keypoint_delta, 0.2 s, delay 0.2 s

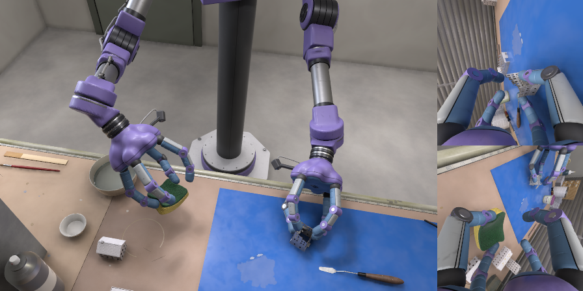R -103 695 457, 62 67 -41, 1 -52 -85, 84, tips 0 -54 179, 50 0 179, 0 50 179, -56 3 180. L 226 761 385, -29 33 -90, -61 67 44, 49, tips 0 38 178, 31 0 176, 0 -31 175, -37 -2 178. Camera 825, 1 76 65, 100 -2 0

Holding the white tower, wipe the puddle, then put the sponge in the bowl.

R585519456515483466487478482t500503499i499500500m500499500r505497499 L500501500502497499497503503t500496499i500500500m500500500r506507498
